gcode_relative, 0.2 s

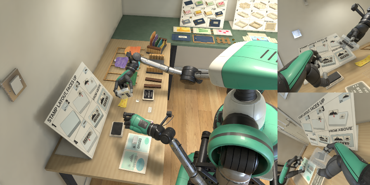R 625 -30 149, -56 74 -38, 83 46 -33, 56, tips 14 12 124, 23 83 125, 6 83 125, -10 43 56, -22 42 51. L 539 107 109, 69 -22 -69, -72 -12 -68, 21, tips 16 -21 106, 17 -71 106, 6 -44 73, -10 -40 65, -21 -39 59. Base. Camera 262 630 878, 28 -66 -70, -92 -39 0

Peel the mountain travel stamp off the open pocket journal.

T1 G91 G1 X2.7 Y-17.2 Z-2.0 A-5.9 B-4.7 C0.7 S41.1
T2 G91 G1 X-6.3 Y2.6 Z-10.9 A2.1 B7.1 C2.2 S19.5
T2 M100 (thumb) 0.5 0.4 1.3
T2 M100 (index) -0.4 -1.1 1.0
T2 M100 (middle) -0.5 0.0 1.2
